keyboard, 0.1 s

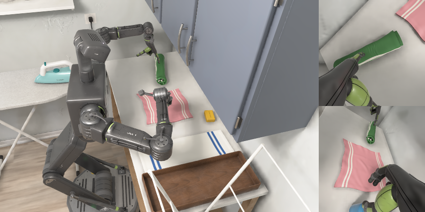R 47 1077 1124, 0 100 -1, 23 1 97, 45, tips 15 17 124, 23 76 125, 6 77 125, -10 40 66, -21 39 60. L -55 1098 1642, -53 84 -14, -81 -55 -21, 96, tips 11 16 121, 27 -144 96, 4 -154 101, -10 -40 66, -21 -39 59. Base. Camera 1228, 2 68 73, 100 -4 0

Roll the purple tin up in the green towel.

-
